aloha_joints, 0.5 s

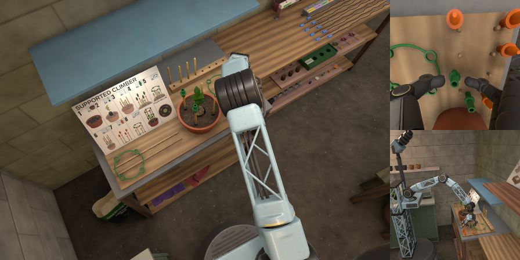R joints 8 65 -23 74 29 47 140, 817 -297 885, 0 0 -100, -100 -1 0, 40, tips 0 -33 158, 30 122 160, 0 30 161, -30 124 157. Torso joints 639. Base. Camera 209 182 2051, 40 -16 -90, -44 -90 -3
[0.147, 1.142, -0.399, 1.284, 0.510, 0.816, 2.446, 0.26, 0.000, -0.033, 0.158, 0.030, 0.122, 0.160, 0.000, 0.030, 0.161, -0.030, 0.124, 0.157, 0.639, 0.000, 0.000, 0.000]

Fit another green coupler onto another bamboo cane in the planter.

[0.148, 1.148, -0.397, 1.283, 0.512, 0.808, 2.444, 0.20, 0.000, -0.028, 0.158, 0.030, 0.125, 0.157, 0.000, 0.024, 0.160, -0.030, 0.124, 0.157, 0.639, 0.000, 0.000, 0.000]
